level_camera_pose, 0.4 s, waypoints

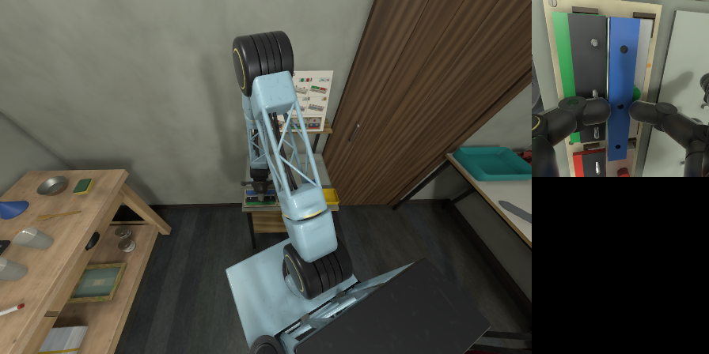R -28 880 594, 0 98 22, -3 -22 97, 18, tips 0 -22 158, 30 96 176, 0 19 160, -30 94 176. Camera 936, 0 78 63, 100 0 0
R493720399500598522497478597018t500500500i500500500m500500500r500500500

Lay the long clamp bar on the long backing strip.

R492720397499598521497479598003t500506497m500491495
